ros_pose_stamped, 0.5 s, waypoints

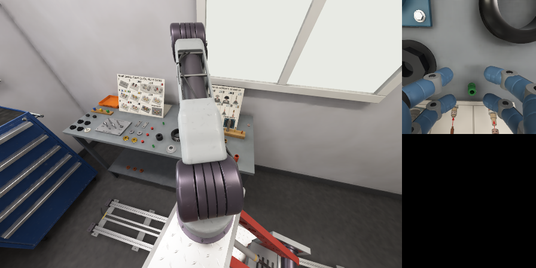R 529 -531 862, 0 0 -100, 98 22 0, 35, tips 18 -25 146, 18 25 146, -18 25 146, -18 -24 146. Base. Camera 160 116 1518, 28 -63 -72, -91 -41 0
pose: {position: {x: 0.5293, y: -0.5314, z: 0.8621}, orientation: {x: 0.624, y: 0.781, z: 0.000, w: 0.002}}
gripper: {position: 0.0348}
thumb: {thumb_x: 0.0184, thumb_y: -0.0254, thumb_z: 0.1461}
index: {index_x: 0.0184, index_y: 0.0254, index_z: 0.1463}
middle: {middle_x: -0.0184, middle_y: 0.0246, middle_z: 0.1463}
ring: {ring_x: -0.0184, ring_y: -0.0242, ring_z: 0.1460}
base: {forward: 0.0000, left: 0.0000, turn_left: 0.000}

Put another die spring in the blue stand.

pose: {position: {x: 0.5380, y: -0.5363, z: 0.8541}, orientation: {x: 0.641, y: 0.768, z: 0.000, w: 0.002}}
gripper: {position: 0.0345}
thumb: {thumb_x: 0.0184, thumb_y: -0.0261, thumb_z: 0.1461}
index: {index_x: 0.0184, index_y: 0.0249, index_z: 0.1461}
middle: {middle_x: -0.0184, middle_y: 0.0247, middle_z: 0.1463}
ring: {ring_x: -0.0184, ring_y: -0.0244, ring_z: 0.1460}
base: {forward: 0.0000, left: -0.0001, turn_left: 0.000}
